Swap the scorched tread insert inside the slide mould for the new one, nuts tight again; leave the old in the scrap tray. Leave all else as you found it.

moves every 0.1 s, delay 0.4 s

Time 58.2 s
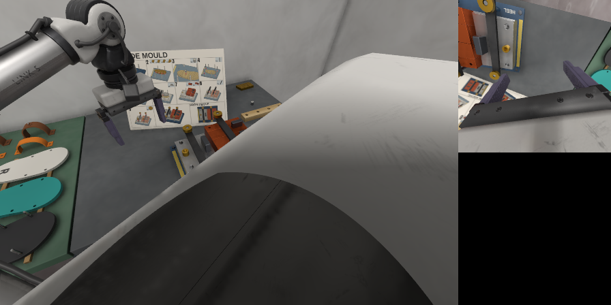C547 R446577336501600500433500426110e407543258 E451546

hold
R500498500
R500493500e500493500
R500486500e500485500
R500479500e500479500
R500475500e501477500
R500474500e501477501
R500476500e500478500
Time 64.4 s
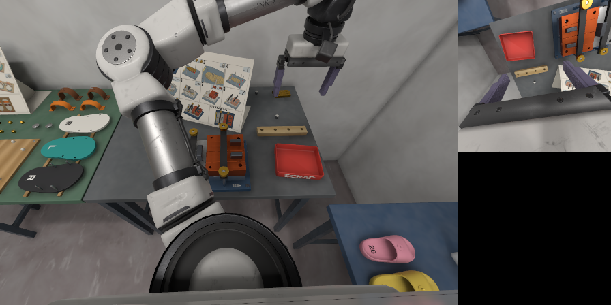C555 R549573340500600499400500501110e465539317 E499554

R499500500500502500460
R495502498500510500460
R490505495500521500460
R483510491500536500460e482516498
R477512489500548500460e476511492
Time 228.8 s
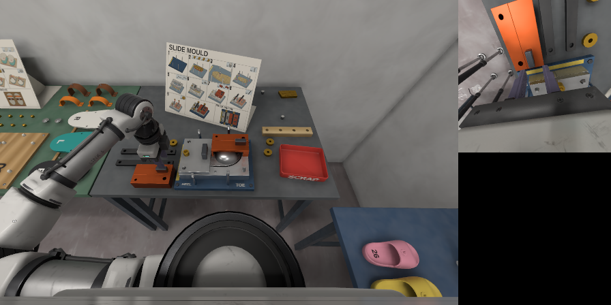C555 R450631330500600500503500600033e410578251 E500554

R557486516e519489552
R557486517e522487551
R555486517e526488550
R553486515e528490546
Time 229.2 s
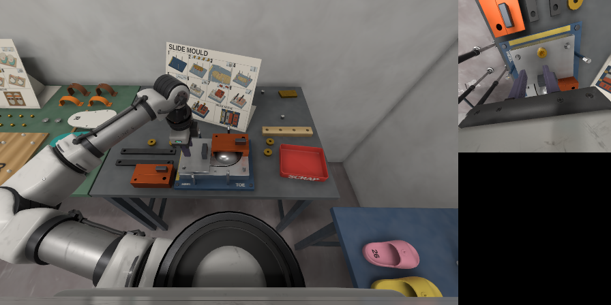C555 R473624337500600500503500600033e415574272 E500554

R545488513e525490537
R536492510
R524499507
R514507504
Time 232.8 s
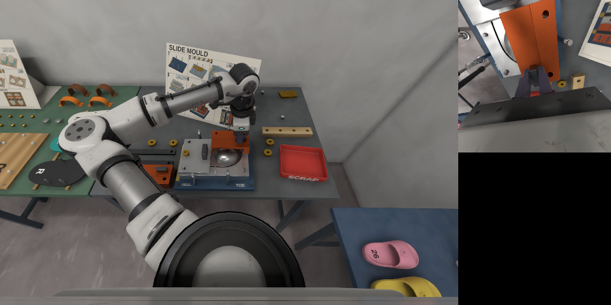C555 R511621347501600499503501600016e432570301 E500554

R462495535e495499494
R458501538e497503497
R457506539e498503498
R458512538e500506501
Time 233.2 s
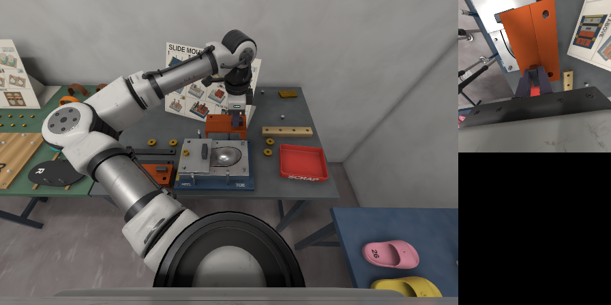C555 R504608354501600499503501600016e432564300 E500554

R462522535e502511504
R468532530e502515504
R476544522e502521504
R484549514e501522503
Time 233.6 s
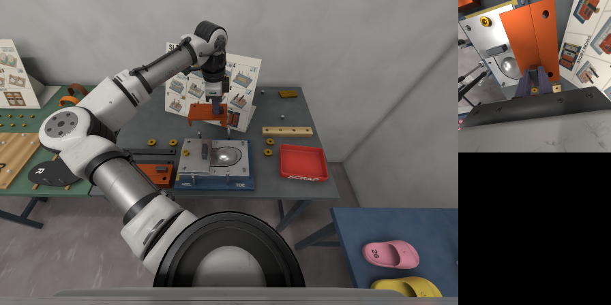C555 R487611370501600499503501600016e431566299 E500554

R493547507
R498539502
R500528500
R500519499
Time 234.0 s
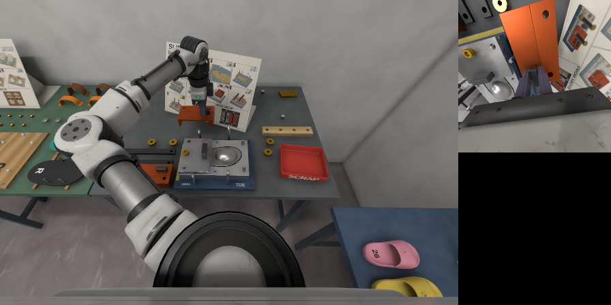C555 R476628380501600499503501600016e432574301 E500554

R500511500
R500510500500500501517
R500505500
hold
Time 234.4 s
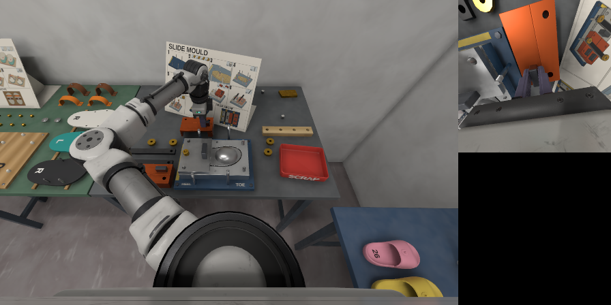C555 R476642380501600499503501600016e432581301 E500554

hold
hold
hold
hold
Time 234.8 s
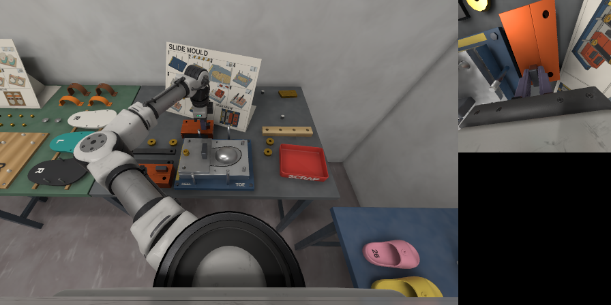C555 R476644381500600500503500600017e432583301 E500554

hold
R500489500e500491501
R500476499500499500500e498485499
R501461495501494500503e496480497
R502455487500487500500e493479493
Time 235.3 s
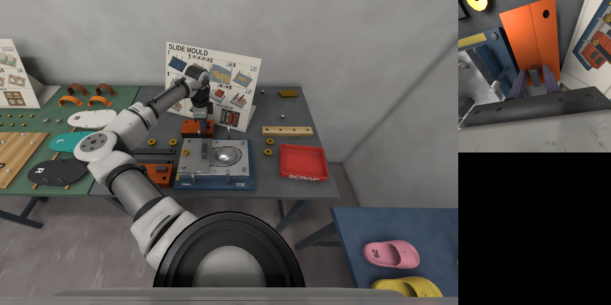C555 R476645380500600499503501600033e432583301 E500554

R502460476500473500500e487481486
R504473464500460499500
R505483455500449499500e480492471
R506490451500444499500e481492470
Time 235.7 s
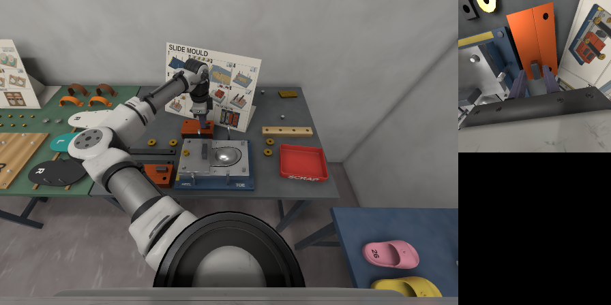C555 R476635379500600500497500600033e430576299 E500554

R506494450500444500500e482494469
R505494453499447500500e485496472
R505496459499454499500e487497474
R504497467499463499500e491497480
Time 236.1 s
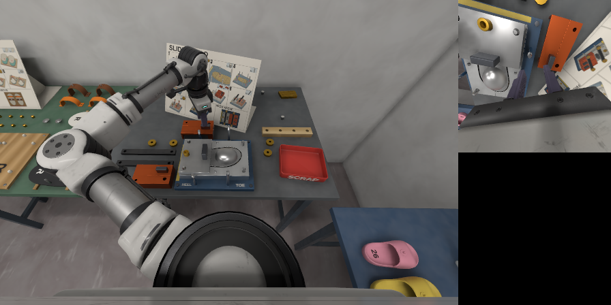C555 R477623364500600501441500581036e423572289 E500554

R503503477499474499500e494501486
R502508486499484499500e496503491
R501512493500492500500
R500511498
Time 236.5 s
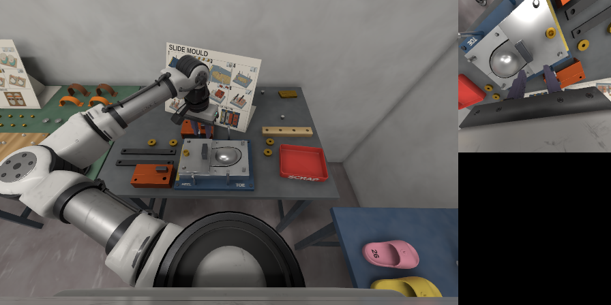C555 R479621346500600501403500523036e417570278 E500554

R500508500500500500500
R500505500
R500502500
hold
